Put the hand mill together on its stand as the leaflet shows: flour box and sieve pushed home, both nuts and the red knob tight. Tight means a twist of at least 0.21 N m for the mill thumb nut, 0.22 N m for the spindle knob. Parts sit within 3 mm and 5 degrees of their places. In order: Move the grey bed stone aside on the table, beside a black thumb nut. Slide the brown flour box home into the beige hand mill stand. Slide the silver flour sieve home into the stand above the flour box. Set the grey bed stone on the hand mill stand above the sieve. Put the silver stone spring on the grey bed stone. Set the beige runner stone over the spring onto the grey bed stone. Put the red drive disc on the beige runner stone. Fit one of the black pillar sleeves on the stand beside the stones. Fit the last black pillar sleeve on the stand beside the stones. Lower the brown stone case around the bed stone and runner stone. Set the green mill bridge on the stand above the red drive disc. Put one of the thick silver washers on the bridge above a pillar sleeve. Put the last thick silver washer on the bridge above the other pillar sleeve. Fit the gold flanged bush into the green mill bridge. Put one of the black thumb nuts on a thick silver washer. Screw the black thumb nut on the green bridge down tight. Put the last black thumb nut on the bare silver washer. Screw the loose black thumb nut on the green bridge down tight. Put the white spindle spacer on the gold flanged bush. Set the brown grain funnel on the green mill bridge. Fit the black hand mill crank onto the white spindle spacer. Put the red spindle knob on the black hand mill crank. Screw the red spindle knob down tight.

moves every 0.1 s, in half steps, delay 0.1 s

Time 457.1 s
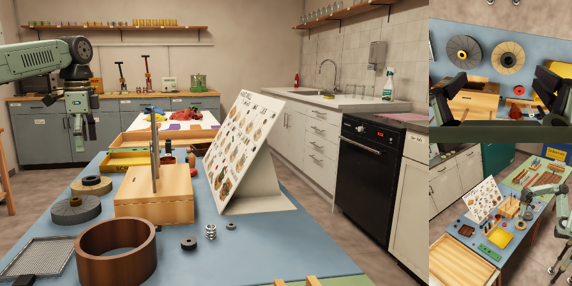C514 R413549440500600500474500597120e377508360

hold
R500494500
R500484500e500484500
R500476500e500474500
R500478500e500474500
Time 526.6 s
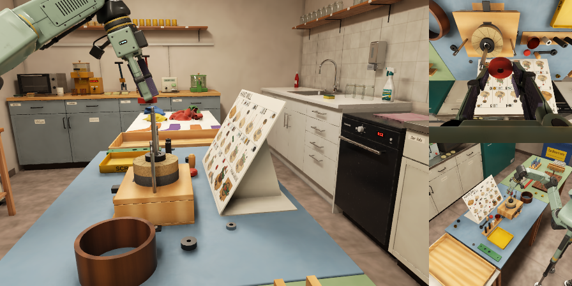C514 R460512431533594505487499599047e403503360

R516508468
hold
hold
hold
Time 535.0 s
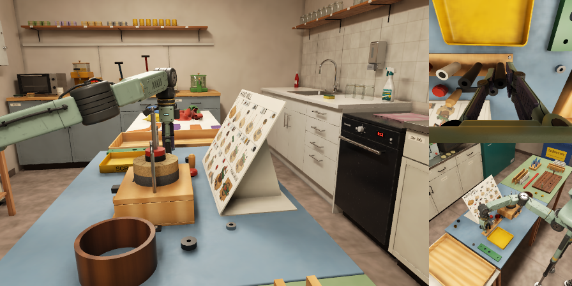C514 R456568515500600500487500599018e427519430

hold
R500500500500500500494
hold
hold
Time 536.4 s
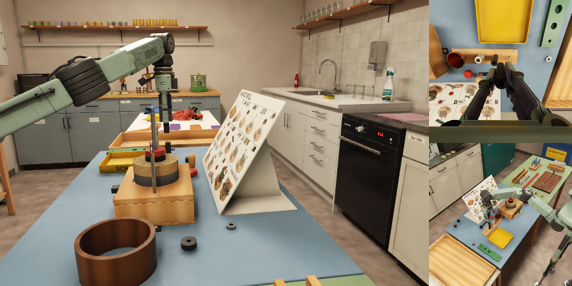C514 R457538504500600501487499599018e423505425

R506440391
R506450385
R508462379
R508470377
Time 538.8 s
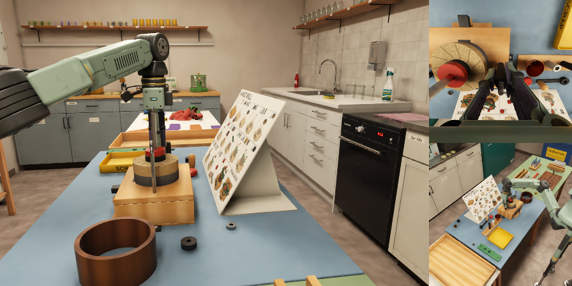C514 R461549444500600500487500599018e416513370

hold
R500502500
hold
hold
R500502500500500500514
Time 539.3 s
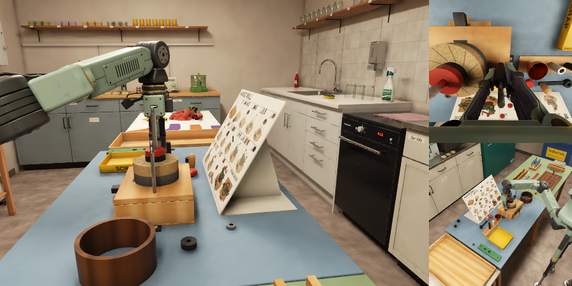C514 R461552444500600500487500599017e416515370

hold
hold
hold
hold
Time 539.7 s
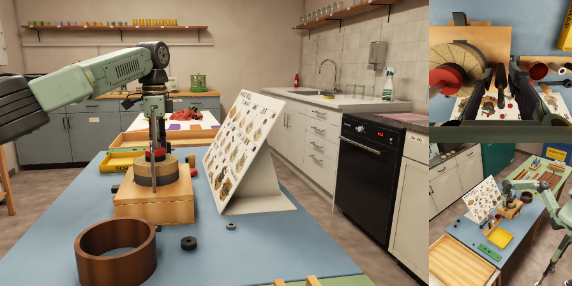C514 R461552444500600500487500599032e416515370

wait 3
R500468500
R501436501500500500506
R509436505
R520452516
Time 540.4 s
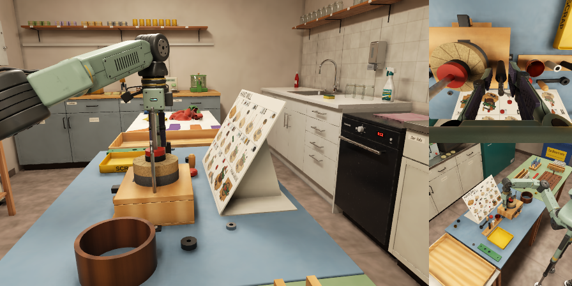C514 R461546444500600500487500599033e416512371

R547472541
R566488564
R564502584
R552512594
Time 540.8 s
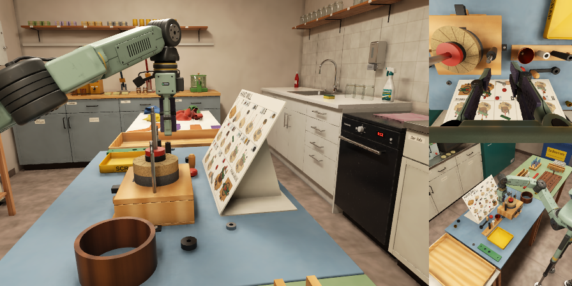C514 R470538452499600500487500599038e420508384

R529522601
R505528600
R478532603
R456536606
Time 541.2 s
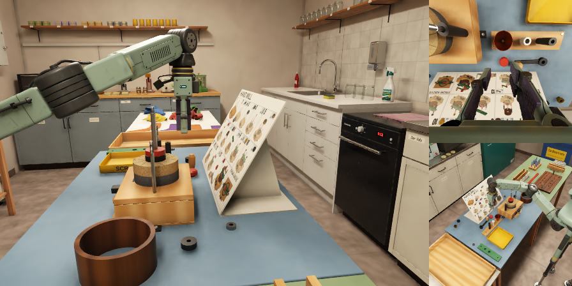C514 R476542473499600500487500599038e426510404

R437540600
R430540590
R440534570
R458528551
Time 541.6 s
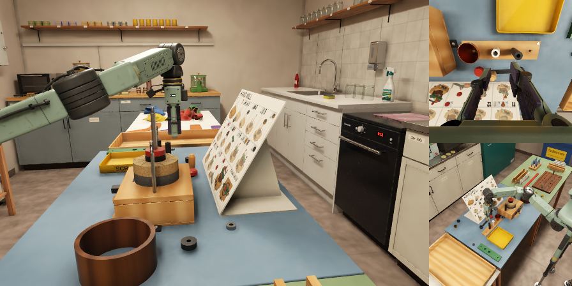C514 R464550494500600500487500599038e427513416

R476516529
hold
R500500500
hold
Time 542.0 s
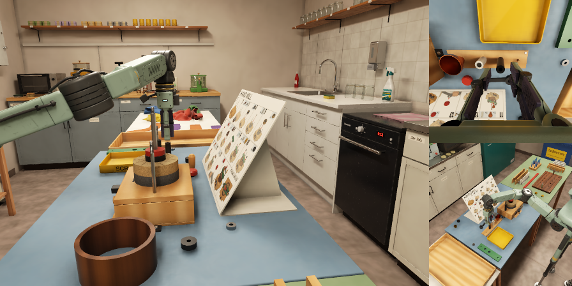C514 R458554501500600500487500599038e427514419

hold
hold
R500522500
R500544500
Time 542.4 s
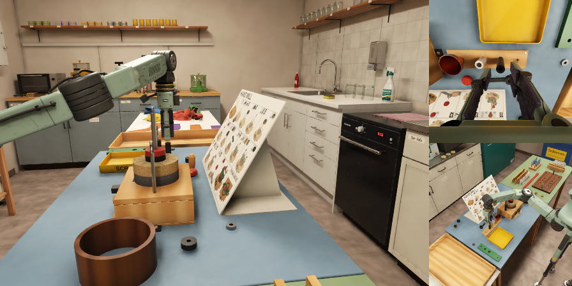C514 R458555501500600500487500599038e427514419

R501554501
R500550500
R500540500
R500524500
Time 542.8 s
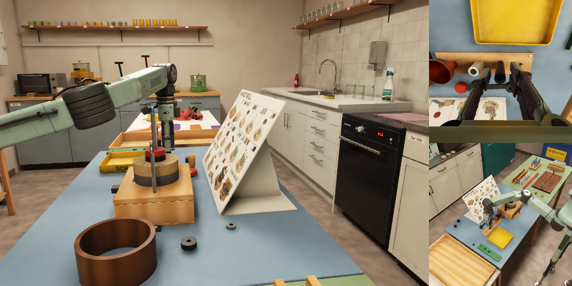C514 R458566502500600500487500599038e429519418

R500512500
hold
hold
R500500500500500500476
hold
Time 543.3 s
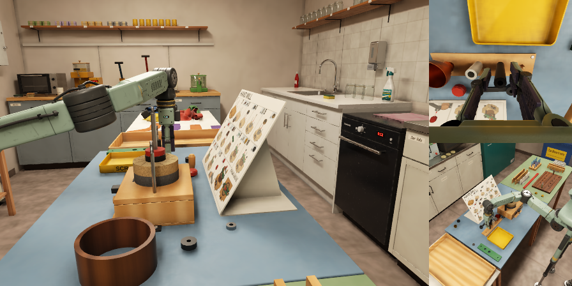C514 R459568501500600500487500599038e429520417

hold
hold
hold
hold
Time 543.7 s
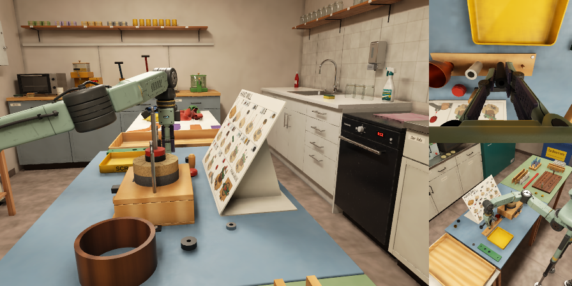C514 R458568502500600500487500599018e429520417

hold
R500500500500500500494
hold
hold
hold
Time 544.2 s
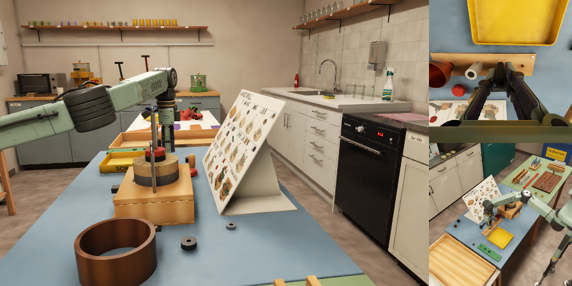C514 R458568502500600500487500599017e429520417

hold
R500466497
R497434489
R486422465
R479428437
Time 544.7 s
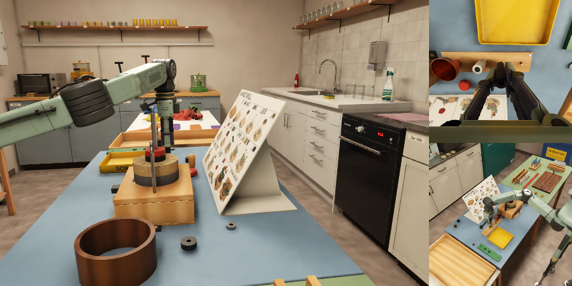C514 R458559500500600500487500599017e428517417

R471434410
R466440395
R465442382
R467448379
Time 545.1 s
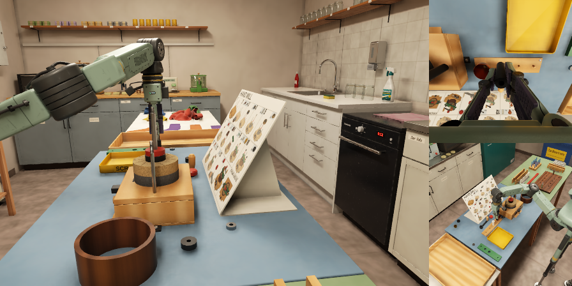C514 R452545480501600501487499599017e425510400

R473450376e458480398
R479450376e453484404
R487450379e454492414
R496452378e453496421
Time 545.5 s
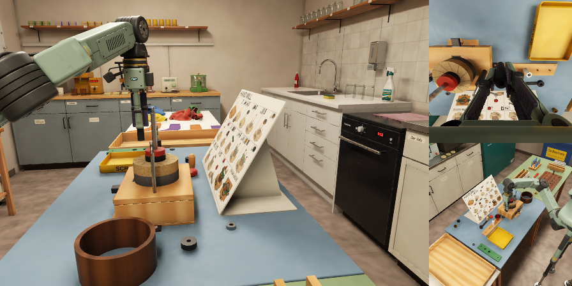C514 R446534454501600501487499599017e416506378

R507454375e441480426
R518456378e438474437
R533458383e453484454
R548464386e462486467
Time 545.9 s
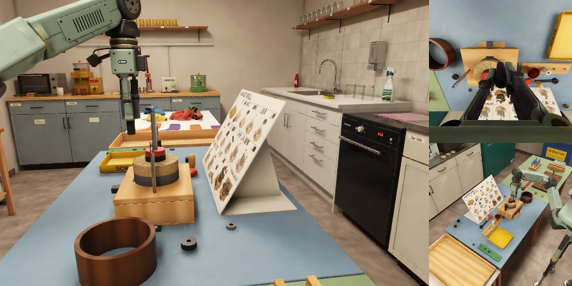C514 R448524428500600501487499599017e404503361

R563474392e470480483
R570482398e480480495
R564500423e496494502
R551514451e506506503
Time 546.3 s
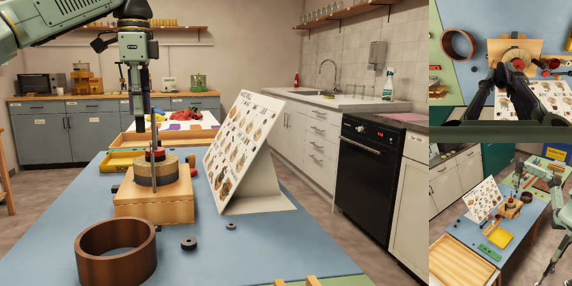C514 R461519405499600501487499599017e398500357

R529514478
R511506494
hold
hold
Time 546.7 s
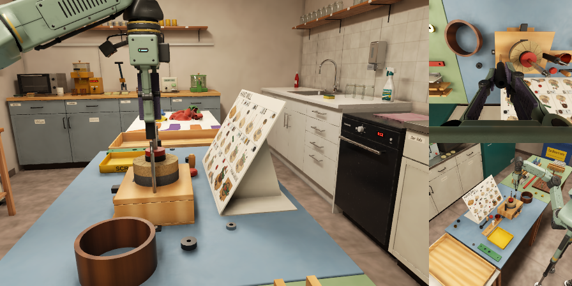C514 R467521401500600500487500599017e399501357

R503508500
R504516498
R501530499
R500542500
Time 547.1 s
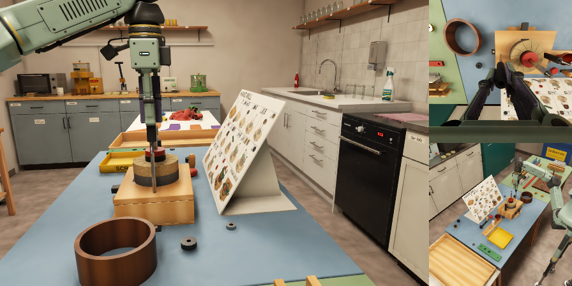C514 R467523401500600500487500599018e399501357

R500566500
R501574499
R501574499
R503574500
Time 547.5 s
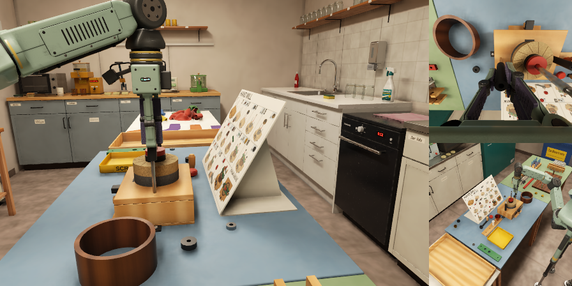C514 R467536401500600500487500599018e399507353

R503568500
R503562500
R503544500
R503526500
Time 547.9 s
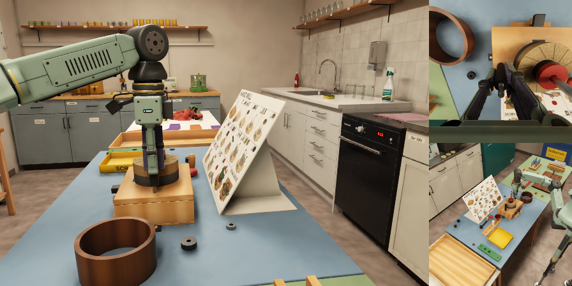C514 R467550401499600500487500599018e399515349

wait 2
R501500501
hold
R503500500501500499514
hold
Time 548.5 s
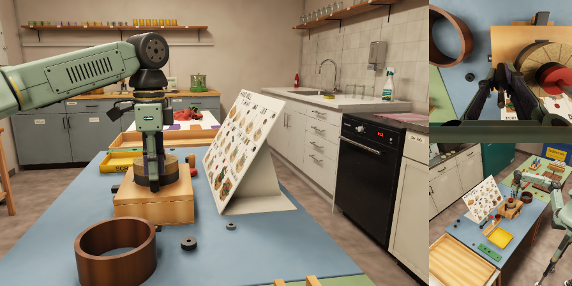C514 R467552401500600500487500599018e399517348

hold
R500498500
hold
hold
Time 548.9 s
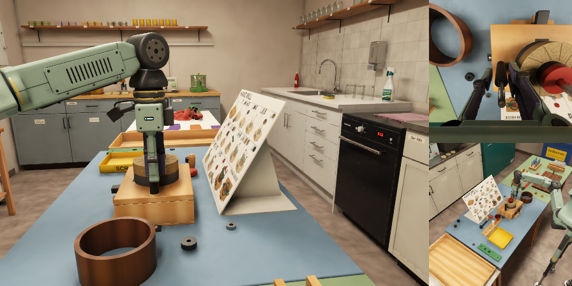C514 R467552401500600501487499599032e398517348

hold
hold
R500466500
R500436500500500500496
R489436500
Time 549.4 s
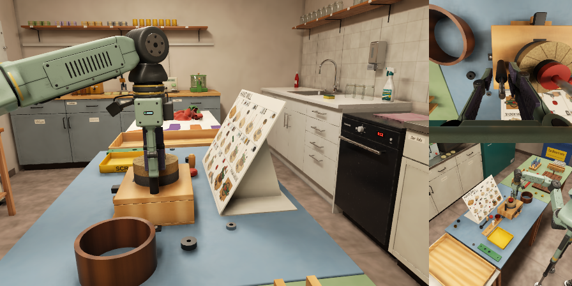C514 R467547401500600501487499599032e398515348

R472456498500504500500
R441482487500514500500
R414500475500524500500e430492452
R411518458501532501500e417498445
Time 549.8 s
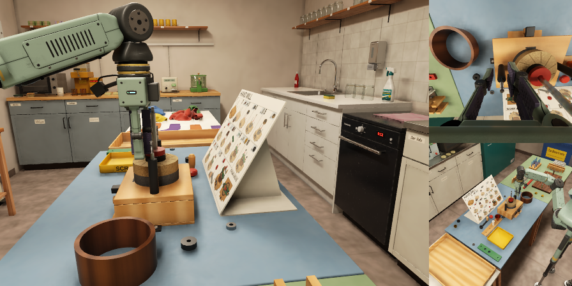C514 R458540399501600501494500600028e394511347

R423530445500536503500e416510446
R449540431500538503500
R469546419500540503500
R491550401500546503500
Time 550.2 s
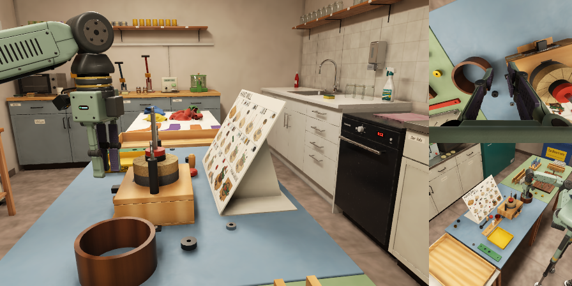C514 R444547386500600500521500598028e377512336

R512550391499548501500e445504479
R524546386500546500500e457488490
R527538389500540500500e471496493
R518528407500526500500
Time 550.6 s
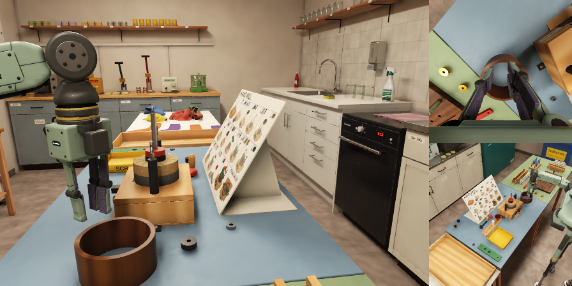C514 R447557363500600501552499585028e365514331

R507520428497516500500
R502508463
hold
hold
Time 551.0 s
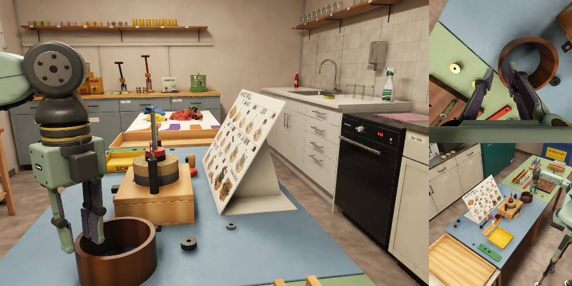C514 R448560350499600500561500579028e363516329

hold
R500518500
R500532500
R500532500
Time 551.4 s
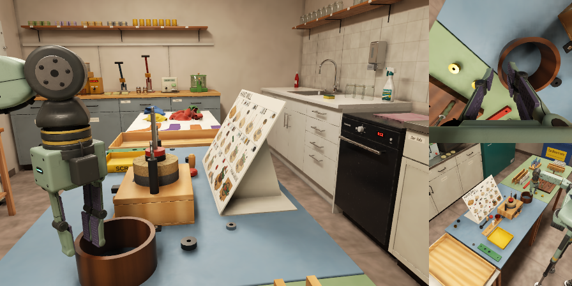C514 R448563350499600500561500579028e362517329

R500518500
R500508500501500499500
hold
hold
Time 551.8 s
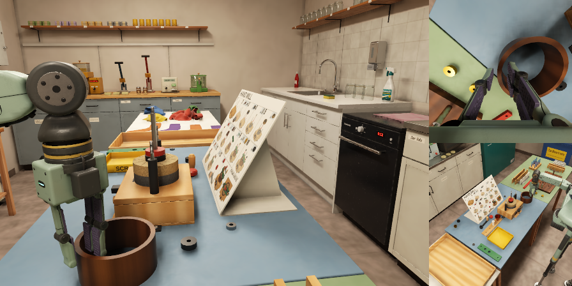C514 R448566350500600500561500579028e362519328

hold
R499500501500500500472
hold
R500500500
hold
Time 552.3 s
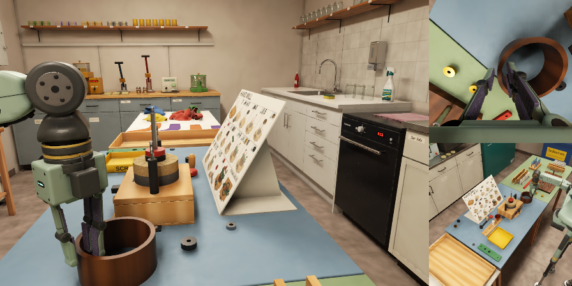C514 R448566350500600500561500579021e362519328

hold
hold
hold
hold
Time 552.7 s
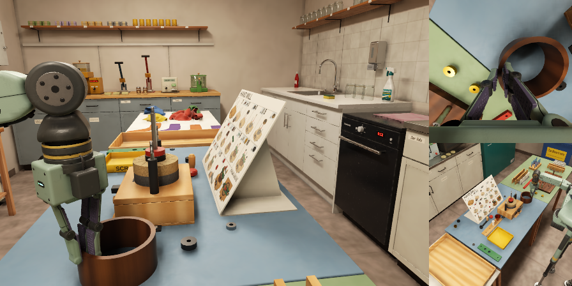C514 R448566350500600500561500579011e362519328

hold
hold
R501462501
R502420504501500499500
R501388514503500497500
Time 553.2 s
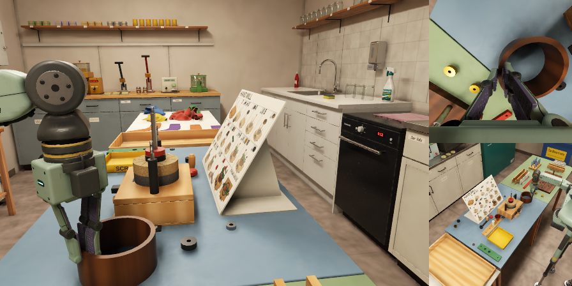C514 R448564350500600500561500579010e362518329

R501378523504500496500
R504376534504500496500
R505378548505500494500
R504388561505500494500
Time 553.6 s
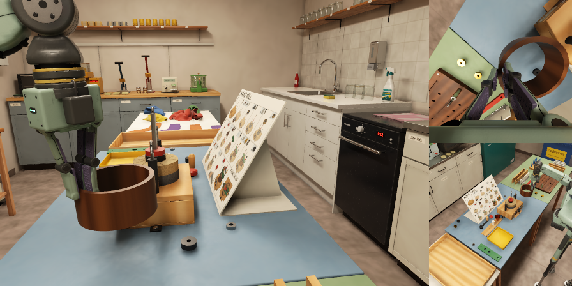C514 R449538355503600503561496579010e364507333

R507394572505500494500
R509402585507500496500e542468534
R508410597508500494500e544472535
R508428603505500494500e537466540
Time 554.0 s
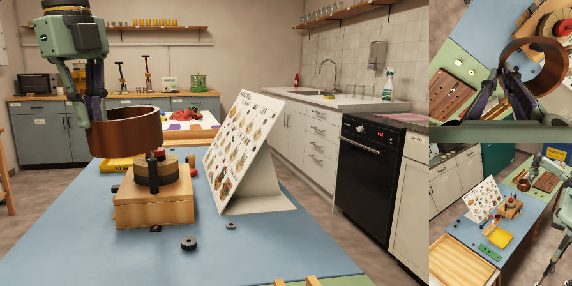C514 R450515370507600507560490579010e371497341

R508438611505500494500e533460547
R508454617505500494500e536468544
R508472614505500494500e542484540
R506494593e538496527
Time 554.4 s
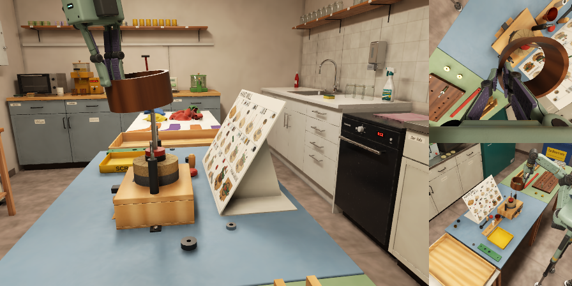C514 R452501394511599511560485578010e379490350

R505514565503500500500
R505536532499500504500
R505556513492500509500
R507574507489500512500
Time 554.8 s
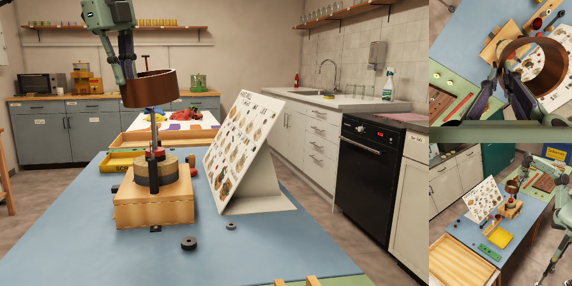C514 R453504409511599511560485578010e385489355

R509584505488500513500
R507590504490500510500
R504584504493500507500
R501574501
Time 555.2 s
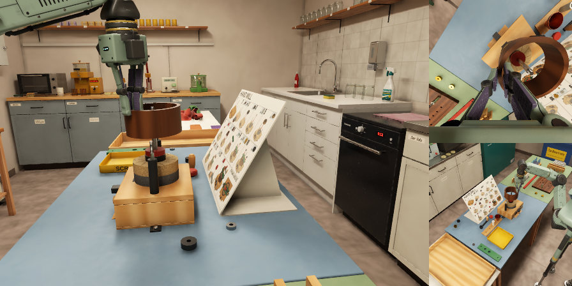C514 R454521411502600502561497579010e390494354

R499560501e499518486
R499534499500500500500
hold
hold
